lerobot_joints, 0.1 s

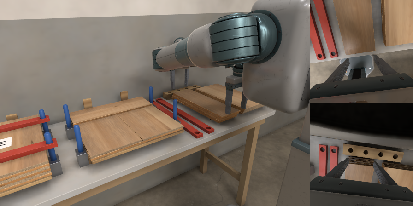R joints 82 15 -90 59 -96 84 -136, 753 -111 90, -1 0 -100, 0 -100 0, 95. L joints 74 -4 -96 122 -106 94 126, 311 -114 90, -1 0 -100, 0 -100 0, 96. Torso joints 681. Base. Camera -298 681 524, 80 -46 -39, -51 -86 -2
{"right_j1.pos": 81.5, "right_j2.pos": 15.0, "right_j3.pos": -90.4, "right_j4.pos": 58.8, "right_j5.pos": -95.8, "right_j6.pos": 83.9, "right_j7.pos": -135.9, "right_grip.pos": 75, "left_j1.pos": 74.2, "left_j2.pos": -3.7, "left_j3.pos": -96.2, "left_j4.pos": 121.5, "left_j5.pos": -106.1, "left_j6.pos": 93.6, "left_j7.pos": 125.8, "left_grip.pos": 75, "t1.pos": 680.7, "forward.pos": 0.0, "left.pos": 0.0, "turn_left.pos": 0.0}

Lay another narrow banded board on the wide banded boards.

{"right_j1.pos": 79.6, "right_j2.pos": 14.5, "right_j3.pos": -91.0, "right_j4.pos": 57.9, "right_j5.pos": -96.9, "right_j6.pos": 81.8, "right_j7.pos": -136.5, "right_grip.pos": 75, "left_j1.pos": 72.1, "left_j2.pos": -3.4, "left_j3.pos": -98.9, "left_j4.pos": 120.2, "left_j5.pos": -109.6, "left_j6.pos": 92.5, "left_j7.pos": 125.3, "left_grip.pos": 75, "t1.pos": 680.8, "forward.pos": 0.0, "left.pos": -0.2, "turn_left.pos": 0.0}
